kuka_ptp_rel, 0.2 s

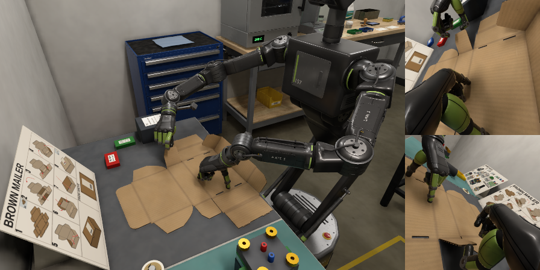R joints 65 34 -69 59 121 -41 -64, 650 -133 59, 25 35 -90, 46 78 43, 24, tips 18 20 105, 17 74 107, 6 43 74, -10 40 66, -21 39 59. L joints 67 30 -77 79 77 -50 -11, 565 59 13, 2 0 -100, -56 83 -1, 71, tips 14 13 122, 14 -101 125, 6 -43 74, -10 -40 66, -21 -39 60. Torso joints 422. Base. Camera 911 671 687, -38 -74 -56, -88 47 -3

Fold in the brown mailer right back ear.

R: PTP_REL {A1 4.51, A2 -2.85, A3 -5.39, A4 -0.09, A5 -6.36, A6 -0.83, A7 5.18}
R: GRIP(24.1)
L: PTP_REL {A1 0.00, A2 -0.03, A3 0.02, A4 -0.10, A5 0.06, A6 -0.01, A7 -0.09}
L: GRIP(55.7)
L: SET_index({index_x 0.4, index_y -0.8, index_z -1.0})
